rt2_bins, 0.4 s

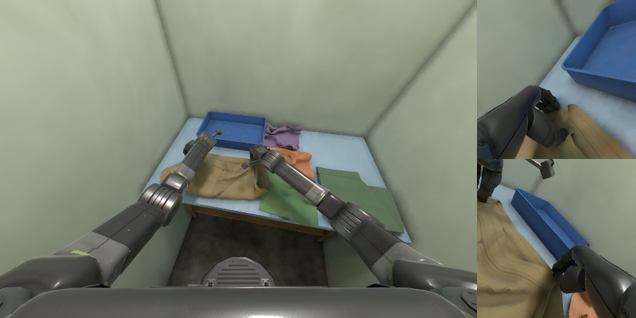R 587 -78 39, 25 7 -97, 94 24 26, 0, tips 11 51 120, 21 52 124, 4 58 127, -12 50 122, -28 51 109. L 635 220 20, 6 6 -100, -62 -78 -9, 44, tips 14 -17 124, 21 -76 125, 4 -76 125, -13 -77 122, -28 -78 110. Base. Head 0 50. Camera 70 -1 667, 64 0 -77, 0 -100 0

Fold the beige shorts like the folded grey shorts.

0 128 128 128 128 128 128 255 128 128 128 128 128 128 128 128 128 128 128 128 128 128 128 128 128 132 128 128 128 139 128 128 128 128 128 128 128 128 128 128 128 128 128 128 128 128 128 128 128 128
